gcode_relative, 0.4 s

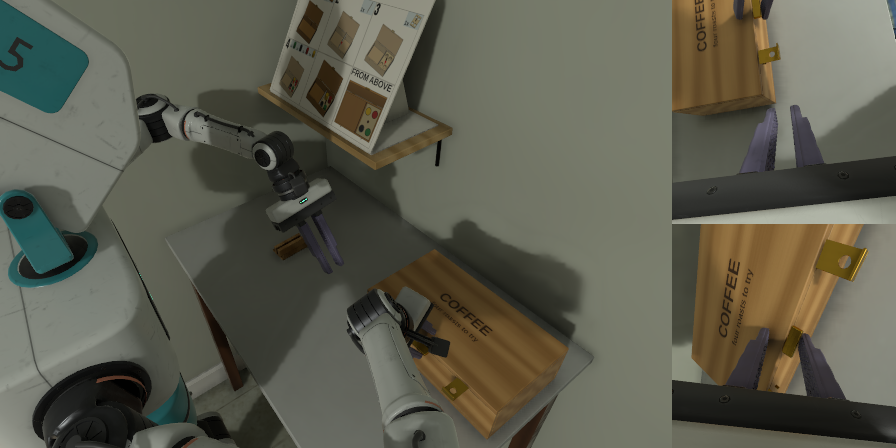R 533 -199 101, 55 12 -83, -81 -18 -56, 40. L 484 20 165, 13 -47 -87, -99 -1 -15, 18. Base. Camera 143 -538 818, 41 65 -64, 82 -58 -5

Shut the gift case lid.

T1 G91 G1 X-9.0 Y-1.9 Z10.4 A0.0 B0.0 C0.0 S40.0
T2 G91 G1 X-0.3 Y-17.4 Z-1.7 A3.3 B-4.6 C0.4 S0.0
